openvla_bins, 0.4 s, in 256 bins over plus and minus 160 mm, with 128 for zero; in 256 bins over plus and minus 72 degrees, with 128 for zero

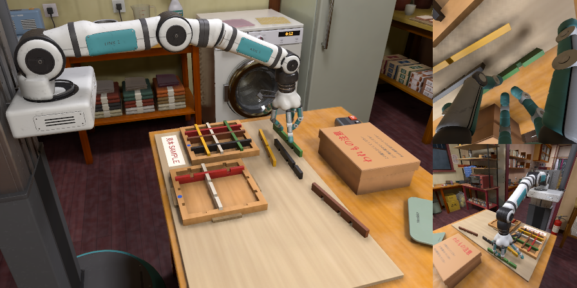R 262 -68 1342, 10 83 55, 95 -24 18, 24, tips 0 -20 147, 112 -36 129, 12 16 146, -12 16 147, -108 -35 133. Base. Camera 710, -1 -86 -51

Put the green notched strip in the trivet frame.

129 136 134 128 128 128 39 128 128 128 128 128 128 128 128 128 128 128 128 128 128 128 128 128 128
